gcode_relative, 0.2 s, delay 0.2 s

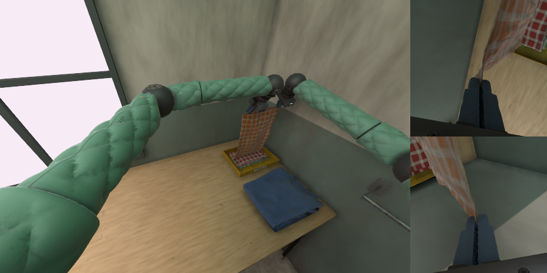R 1058 -322 447, 58 0 -81, 73 43 53, 2. L 945 -130 447, 41 34 -85, -74 -43 -52, 2. Base. Head 8 35. Camera 157 7 821, 80 11 -58, 14 -99 -1

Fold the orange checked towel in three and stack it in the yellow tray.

T1 G91 G1 X-10.7 Y-6.3 Z-14.2 A0.0 B0.4 C0.0 S5.2
T2 G91 G1 X-10.1 Y-5.7 Z-13.6 A-0.5 B0.7 C-0.1 S0.0
